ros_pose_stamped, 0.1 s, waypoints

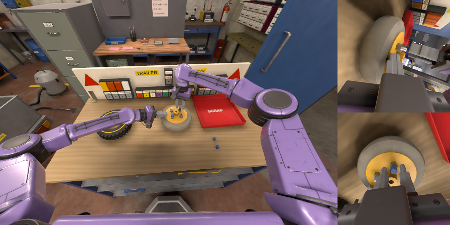R 600 -76 99, -1 0 -100, -36 -93 0, 26. L 566 17 71, 38 -85 -36, 14 -33 93, 0. Base. Head -1 48. Camera 127 -1 569, 67 -1 -74, -1 -100 0
right_pose: {position: {x: 0.6003, y: -0.0758, z: 0.0991}, orientation: {x: -0.983, y: 0.182, z: 0.003, w: 0.000}}
right_gripper: {position: 0.0258}
left_pose: {position: {x: 0.5663, y: 0.0166, z: 0.0709}, orientation: {x: 0.806, y: 0.169, z: 0.119, w: 0.555}}
left_gripper: {position: 0.0000}
base: {forward: 0.0000, left: 0.0000, turn_left: 0.000}
head: {pan: -0.014, tilt: 0.839}

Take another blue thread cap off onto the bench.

right_pose: {position: {x: 0.6024, y: -0.0767, z: 0.0869}, orientation: {x: -0.983, y: 0.181, z: 0.001, w: 0.001}}
left_pose: {position: {x: 0.5659, y: 0.0161, z: 0.0627}, orientation: {x: 0.816, y: 0.167, z: 0.109, w: 0.543}}
base: {forward: -0.0001, left: 0.0000, turn_left: 0.000}
head: {pan: -0.017, tilt: 0.833}
